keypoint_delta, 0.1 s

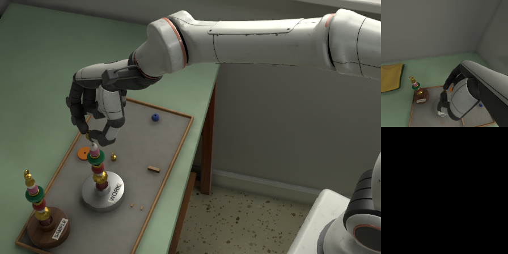R -191 913 650, -25 88 -41, -69 14 71, 1, tips 25 50 154, 26 82 157, 9 64 92, -14 60 82, -31 58 74. Base. Camera 1144, 0 80 59, 100 0 0

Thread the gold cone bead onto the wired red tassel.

R501502500497500503503499497t500503498i501496498m500500500r500500500l501500500 B500500500
